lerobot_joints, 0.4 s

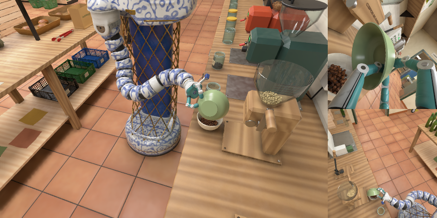R joints -88 7 28 30 -20 -27 124, 507 476 141, 82 57 10, 50 -78 37, 29, tips 0 8 133, 22 20 134, -21 21 135. Torso joints 373. Camera 1120 496 672, -68 -23 -69, -30 95 -2
{"j1.pos": -87.9, "j2.pos": 7.4, "j3.pos": 28.2, "j4.pos": 29.5, "j5.pos": -19.9, "j6.pos": -26.6, "j7.pos": 123.5, "grip.pos": 20, "thumb_x.pos": 0.0, "thumb_y.pos": 8.1, "thumb_z.pos": 132.9, "index_x.pos": 21.8, "index_y.pos": 19.6, "index_z.pos": 134.3, "middle_x.pos": -21.4, "middle_y.pos": 21.2, "middle_z.pos": 134.7, "t1.pos": 373.3}

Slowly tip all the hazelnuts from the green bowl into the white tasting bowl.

{"j1.pos": -85.5, "j2.pos": 8.2, "j3.pos": 26.4, "j4.pos": 30.1, "j5.pos": -17.2, "j6.pos": -27.4, "j7.pos": 122.8, "grip.pos": 19, "thumb_x.pos": 0.0, "thumb_y.pos": 20.5, "thumb_z.pos": 119.5, "index_x.pos": 19.3, "index_y.pos": 10.5, "index_z.pos": 131.8, "middle_x.pos": -20.3, "middle_y.pos": 10.8, "middle_z.pos": 133.1, "t1.pos": 373.4}
